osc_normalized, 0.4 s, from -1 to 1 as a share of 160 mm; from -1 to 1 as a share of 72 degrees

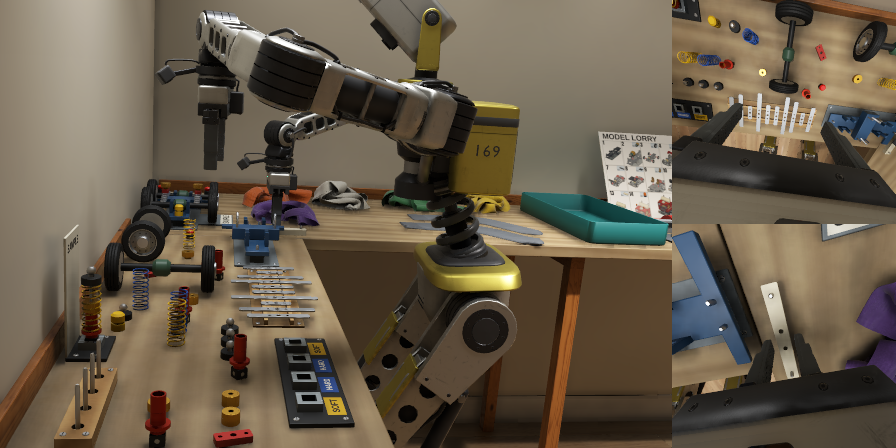R 306 -352 34, 0 0 -100, 9 -100 0, 30. L 411 122 235, 0 0 -100, 0 -100 0, 110. Base. Camera 291 1311 384, -8 -98 -21, -100 6 7

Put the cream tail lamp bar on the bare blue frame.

[-0.004, 0.004, -0.106, 0.000, -0.005, -0.003, 0.46, 0.000, 0.000, 0.000, 0.000, 0.000, 0.000, -1.00, 0.000, 0.000, 0.000]
